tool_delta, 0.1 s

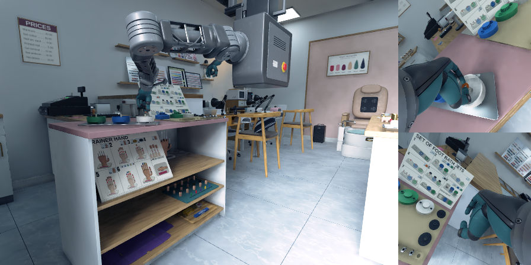R 96 -186 1611, 0 100 0, -75 -1 66, 11, tips 17 29 107, 17 65 108, 7 44 74, -10 40 66. L -281 55 1083, -1 100 0, 56 0 -83, 5, tips 18 -32 107, 19 -59 109, 7 -44 65, -10 -42 58. Base. Camera 916, 0 15 99, 100 0 0

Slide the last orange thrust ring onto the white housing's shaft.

R500500500500500500501t500499500i500500500m500500500r500500499 L500499501500503500495t500499498i500504497m500500500r500501501 B500500500
